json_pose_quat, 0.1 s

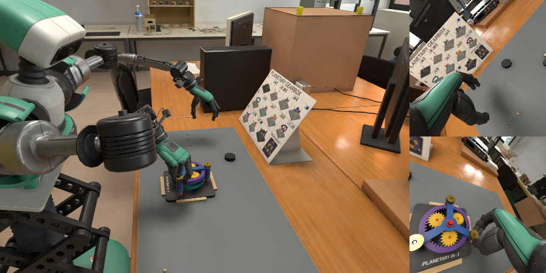R 454 -61 826, 1 0 -100, 83 -56 1, 14, tips 11 33 123, 21 63 125, 7 60 124, -10 43 56, -22 42 51. L 595 296 861, 0 0 -100, -96 28 0, 67, tips 15 -6 124, 24 -88 125, 6 -87 125, -10 -40 66, -21 -39 60. Base. Camera 401 -784 1377, 16 86 -49, 98 -17 2
{"right": {"position": [0.454, -0.061, 0.826], "rotation": [0.001, 0.882, 0.471, 0.003], "gripper": 0.014, "thumb": [0.011, 0.033, 0.123], "index": [0.021, 0.063, 0.125], "middle": [0.007, 0.060, 0.124], "ring": [-0.010, 0.043, 0.056], "little": [-0.022, 0.042, 0.051]}, "left": {"position": [0.595, 0.296, 0.861], "rotation": [0.001, -0.600, 0.800, -0.001], "gripper": 0.067, "thumb": [0.015, -0.006, 0.124], "index": [0.024, -0.088, 0.125], "middle": [0.006, -0.087, 0.125], "ring": [-0.010, -0.040, 0.066], "little": [-0.021, -0.039, 0.060]}, "base": [0.000, 0.000, 0.000]}

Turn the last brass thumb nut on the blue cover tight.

{"right": {"position": [0.456, -0.058, 0.825], "rotation": [-0.001, 0.884, 0.467, 0.003], "gripper": 0.000, "thumb": [0.029, 0.074, 0.100], "index": [0.020, 0.040, 0.115], "middle": [0.005, 0.044, 0.116], "ring": [-0.010, 0.043, 0.055]}, "left": {"position": [0.596, 0.297, 0.861], "rotation": [0.001, -0.600, 0.800, -0.002], "gripper": 0.066, "index": [0.024, -0.087, 0.125]}}
